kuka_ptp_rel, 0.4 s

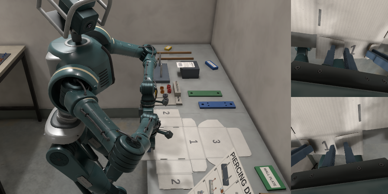R joints 75 54 -107 127 69 -56 76, 312 -128 31, -1 31 -95, 1 -95 -31, 24. L joints 68 26 -98 117 61 -67 95, 314 -11 30, 1 -30 -96, 1 -96 30, 24. Torso joints 387. Base. Camera 291 -1036 889, 1 84 -55, 100 -1 0

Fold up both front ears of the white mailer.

R: PTP_REL {A1 9.01, A2 -0.38, A3 2.86, A4 3.35, A5 8.95, A6 -8.74, A7 1.61}
R: GRIP(79.8)
L: PTP_REL {A1 6.74, A2 -1.55, A3 4.88, A4 2.36, A5 9.36, A6 -8.73, A7 1.45}
L: GRIP(79.7)
SET_torso({t1 -1.3})
